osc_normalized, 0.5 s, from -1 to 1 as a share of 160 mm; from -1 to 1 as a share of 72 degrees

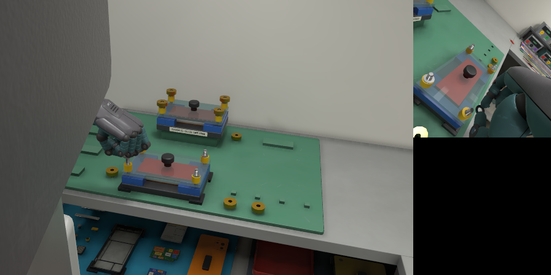R 527 -118 88, 0 -2 -100, -17 -98 2, 0, tips 18 36 104, 19 58 104, 7 33 73, -8 29 67, -17 31 58. Base. Camera -204 -227 536, 88 -7 -47, -5 -100 5

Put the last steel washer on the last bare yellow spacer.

[0.031, 0.000, -0.016, 0.000, 0.000, 0.000, 1.00, 0.000, 0.000, 0.000, 0.000, 0.000, 0.000, 0.000, 0.000, 0.000, 0.000, 0.000, 0.000, 0.000, 0.000, 0.000, 0.000, 0.000, 0.000]
